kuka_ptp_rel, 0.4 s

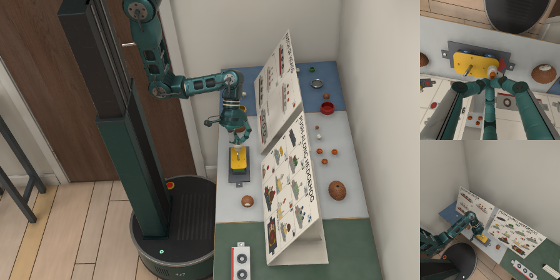R joints 8 -7 112 -42 -103 -87, 337 -112 94, 11 -4 -99, 33 94 0, 3, tips 0 -8 151, 8 5 150, -10 6 151. Torso joints 818. Base. Camera 450 -1311 1417, -12 67 -73, 99 5 -12

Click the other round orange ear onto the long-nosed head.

PTP_REL {A1 0.01, A2 -0.06, A3 -0.61, A4 0.11, A5 0.49, A6 0.43}
GRIP(0.0)
